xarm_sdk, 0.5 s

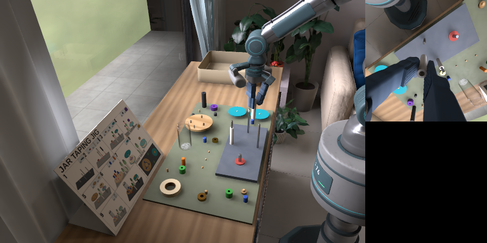R 411 -155 225, 1 0 -100, 95 32 1, 14. Base. Camera 677 841 856, 1 -82 -57, -100 4 -8
arm.set_servo_cartesian([410.7, -154.7, 225.1, 179.4, 0.3, 108.4])
arm.set_gripper_position(134)
base.move(0.0, 0.0, 0.0)

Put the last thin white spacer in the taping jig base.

arm.set_servo_cartesian([392.4, -124.4, 220.6, 179.8, -0.3, 109.4])
arm.set_gripper_position(75)
